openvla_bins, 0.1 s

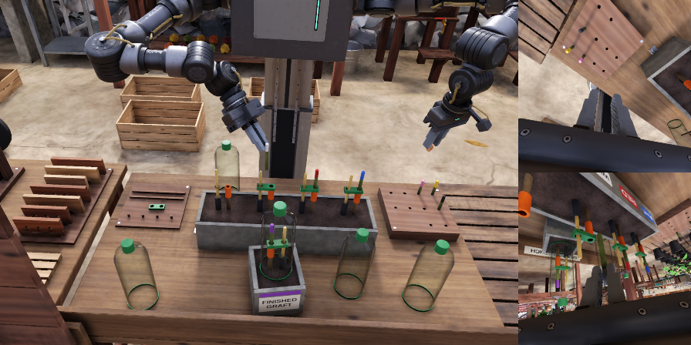R 10 -73 1067, 53 85 8, 66 -47 59, 9. L 477 -84 1089, -10 64 76, -91 26 -34, 21. Base. Camera 1689, 2 -77 -63

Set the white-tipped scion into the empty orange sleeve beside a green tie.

131 133 122 127 138 136 18 138 138 141 133 125 131 49 128 128 128
